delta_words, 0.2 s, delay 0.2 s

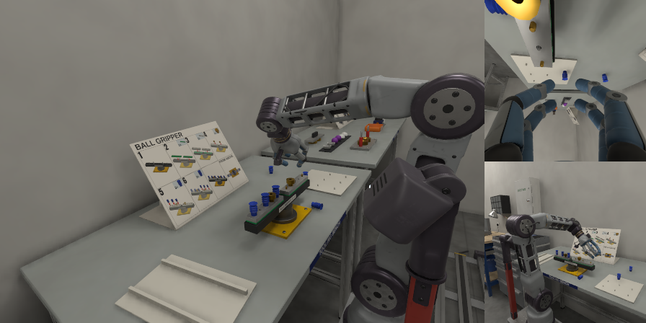R 158 279 853, 33 72 61, -87 -1 49, 31, tips 18 -23 146, 18 24 147, -18 23 146, -18 -23 146. Base. Camera 424, -2 30 95, 100 8 0

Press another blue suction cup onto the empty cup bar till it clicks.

R right 51 down 35 away 96 tipaway 1 cw 7 tipright 2 open 1i500500500m500500500r500500500 B500500500
